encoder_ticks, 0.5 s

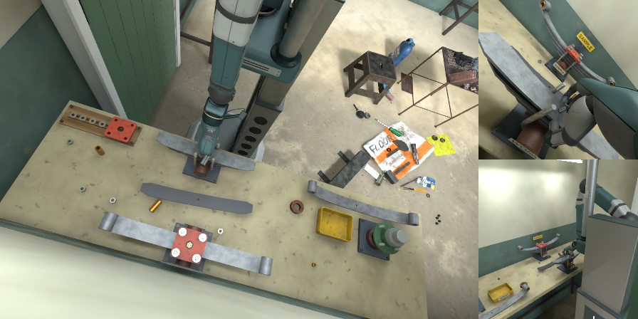R joints -86 53 132 -43 -4, 75 416 96, 4 1 -100, 2 100 1, 24, tips 16 21 107, 16 75 108, 7 45 63. Torso joints 824. Base. Camera 37 743 866, -9 -41 -91, -95 -24 21
1068,2656,3545,1564,2006,24,16,21,107,16,75,108,7,45,63,824,0,0,2048

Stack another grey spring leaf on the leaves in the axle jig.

1067,2656,3546,1563,2007,32,15,16,108,15,79,109,7,45,63,824,0,0,2048
